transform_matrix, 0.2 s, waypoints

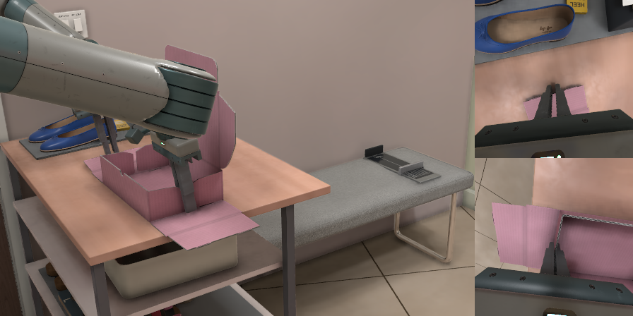R 585 29 761, 14 2 -99, -12 99 0, 2. L 529 446 766, 15 11 -98, 99 3 16, 10. Base. Camera 178 -1142 1331, 38 85 -36, 90 -42 -5
right matrix: -0.982 -0.123 0.141 0.585 -0.122 0.992 0.017 0.029 -0.142 -0.001 -0.990 0.761; gripper: 0.002
left matrix: -0.049 0.987 0.153 0.529 0.994 0.033 0.106 0.446 0.099 0.157 -0.983 0.766; gripper: 0.010
base: 0.000 0.000 0.000

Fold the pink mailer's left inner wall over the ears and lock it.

right matrix: -0.984 -0.119 0.136 0.585 -0.117 0.993 0.025 0.028 -0.138 0.009 -0.990 0.753; gripper: 0.000
left matrix: -0.184 0.960 0.211 0.530 0.981 0.167 0.097 0.432 0.058 0.225 -0.973 0.801
